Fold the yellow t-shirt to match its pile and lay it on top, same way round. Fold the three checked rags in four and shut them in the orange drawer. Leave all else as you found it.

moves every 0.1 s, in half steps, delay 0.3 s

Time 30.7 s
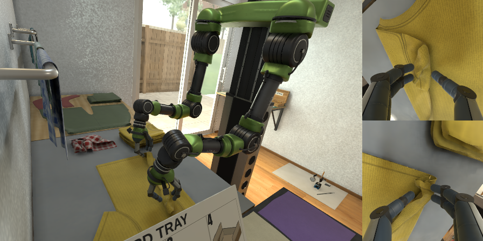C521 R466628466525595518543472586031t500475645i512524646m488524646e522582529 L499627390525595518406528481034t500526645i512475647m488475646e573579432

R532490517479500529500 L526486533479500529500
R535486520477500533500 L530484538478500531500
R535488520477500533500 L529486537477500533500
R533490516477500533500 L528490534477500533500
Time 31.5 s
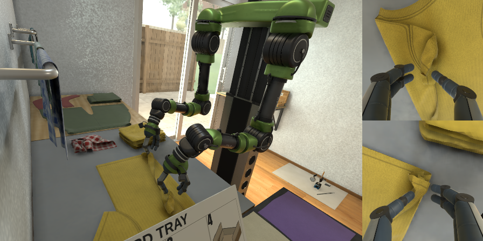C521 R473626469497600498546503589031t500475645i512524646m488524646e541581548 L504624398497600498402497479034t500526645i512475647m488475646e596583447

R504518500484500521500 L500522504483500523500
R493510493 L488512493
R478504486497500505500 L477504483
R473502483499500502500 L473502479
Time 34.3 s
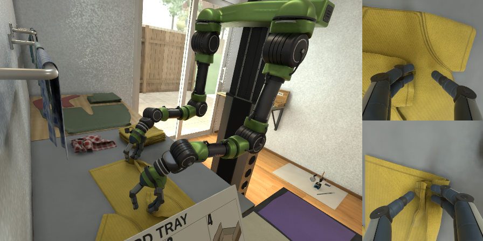C521 R449630452479597485544523587031t500475645i512524646m488524646e530583537 L478629379479597485405476480034t500526645i512475647m488475646e580581437

R471462486506500494500 L481464474
R472462485506500494500 L480464476
R471462486506500494500 L482464477
R471462486504500493500 L481464474
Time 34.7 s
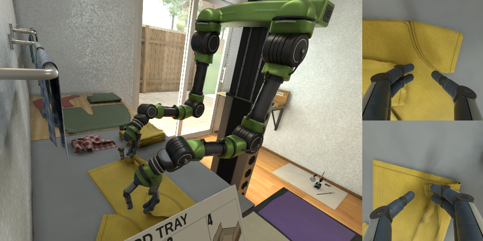C521 R444625450483598487545519587031t500475645i512524646m488524646e525582531 L475624375479597485405476480034t500526645i512475647m488475646e576580434

R471462486504500493500 L483464475
R472464487504500493500 L483466475
R482474491 L489476484
R490486496 L494486491
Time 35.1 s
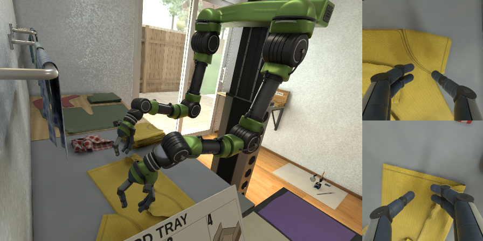C521 R439619447486599490545515588031t500475645i512524646m488524646e518582526 L471618370479597485405476480034t500526645i512475647m488475646e571578430

hold
hold
hold
R502498501
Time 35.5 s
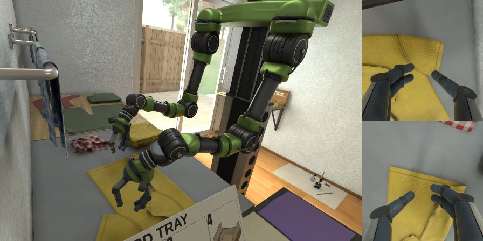C521 R437616446488599492546513588031t500475645i512524646m488524646e515581523 L470616368479597485405476480034t500526645i512475647m488475646e569578429

Rt500497501i500502501m500502501
Rt500485504i500514504m500514504
Rt500469504i500532504m500532504
Rt500460501i500539501m500539501
Rt500464497i500537497m500537497
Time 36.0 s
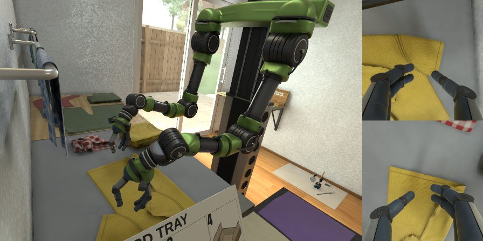C521 R437616446488599491546513588034t500474646i512525647m488525647e515581523 L470616368479597485405476480034t500526645i512475647m488475646e569578429

Rt500476495i500524495m500524495
Rt500488497
Ri500505498m500505498 L502498501
hold
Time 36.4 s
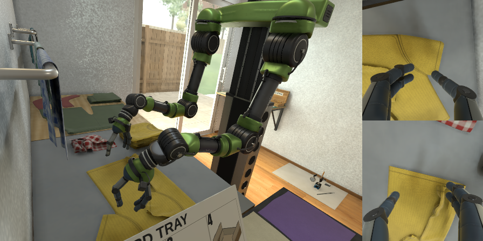C521 R437616446488599491545513588116t500433648i512566649m488566649e515581523 L470616368479597485405476480034t500526645i512475647m488475646e569578429

B503500500
B513499500
B527498500
B538497500
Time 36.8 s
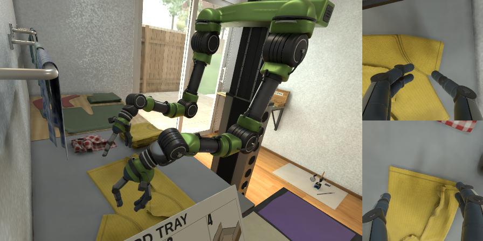C521 R437616446488599491545513588126t500425646i512574646m488573646e514581522 L470616368479597485405476480034t500526645i512475647m488475646e569578428

R492506495501500498500 B543496499
B541496499
B534497500
B522499500
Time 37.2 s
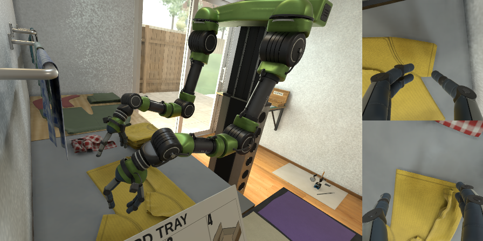C521 R427615440488599491545513588126t500425646i512574646m488574646e502581515 L460615362479596485405476480034t500526645i512475647m488475646e557577421

hold
hold
hold
hold
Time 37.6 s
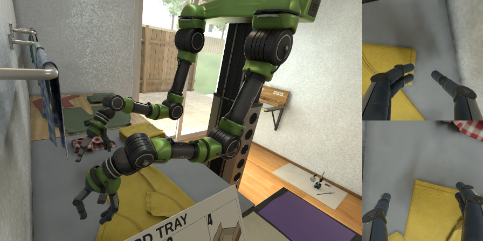C521 R415616433489599492546512588126t500425646i512574646m488574646e494581510 L448616355479597485405477481034t500526645i512475647m488475646e548578416

hold
hold
hold
hold
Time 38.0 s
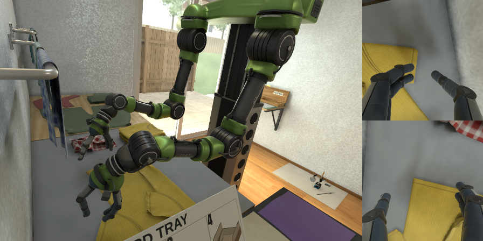C521 R417615434488599492546513588126t500425646i512574646m488574646e494581510 L450615356479596485405476481034t500526645i512475647m488475646e548577416

hold
hold
hold
hold
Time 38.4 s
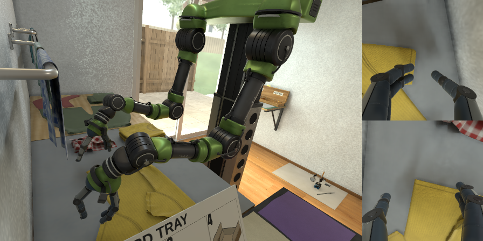C521 R416616433488599492546513588126t500425646i512574646m488574646e494581510 L449616355479597485405476481034t500526645i512475647m488475646e548578416

hold
R501502498500488500500t500506500i500494500m500494500 L503502499499510497500t500495500i500505500m500504500
R502504497503478499500t500512500i500487500m500488500 L506504499500520496500
R501508494503468499500m500488500 L508508498501526494500m500504500
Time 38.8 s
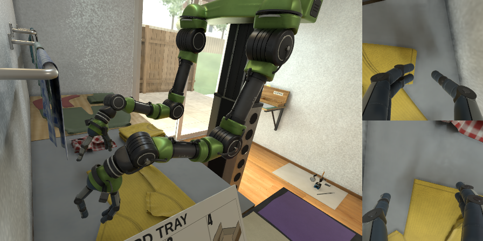C521 R416616434489599492546513588126t500425646i512574646m488574646e494581510 L449616355479597485405476481034t500526645i512475647m488475646e548578416

R500510493504466498500t500510499i500489500m500489500 L507508497501528494500t500494498i500505499m500504499
R498510492504466498500t500510500i500488500m500489500 L508510495500530493500t500499500i500501500m500501500
R498510492504466498500t500511500i500488500m500488500 L508510495501530491500t500495499i500504499m500503499
R500510493503466499500t500511500i500488500m500488500 L508510495501530491500t500502501i500499500m500500501
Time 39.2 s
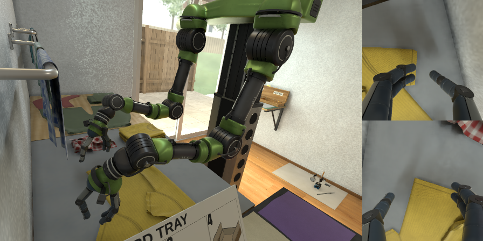C521 R416617433490599492534511593109t500436646i512562647m488562647e492580509 L450617355480597487403479491025t500522645i512479647m488479646e547577414

R500508493503464499500t500511500i500488500m500488500 L507508497503530492500
R500508493506464499500t500511500i500488500m500488500 L507508497501530494500
R500508493506466499500t500511500i500488500m500488500 L507508497501530494500
R500508493504466498500t500511500i500488500m500488500 L507508497500530493500
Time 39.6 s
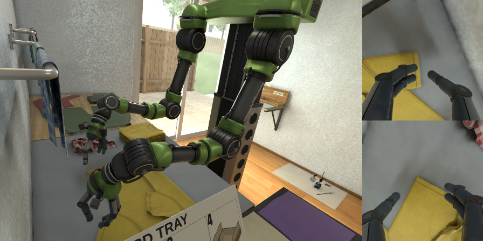C521 R416619431492599492515509598083t500448646i512548647m488549647e489579506 L451619354483598491402484508021t500519645i512482646m488481646e545575411

R500510493504466498500t500512500i500488500m500488500 L508510495501530491500
R500508493504464498500t500512500i500488500m500488500 L509510496501528491500
R500510493504464498500t500512500i500488500m500488500 L508508495503528492500
R500510493503466499500t500511500i500495500m500495500 L507510497501530494500
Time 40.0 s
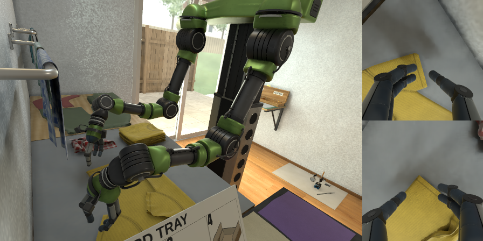C521 R415621430495600494495506600057t500461646i512535647m488535647e484578504 L452621353486599494404488525024t500521645i512480646m488480647e543574407

R500510493503466499500t500506500i500495500m500495500 L507508497501530494500
R500508493503466499500t500503499m500498499 L507510497500530493500
R500508493504466498500t500507497i500492498m500492498 L507508497501530491500
R500510493504466498500t500504499i500498499m500498499 L507510497501530491500
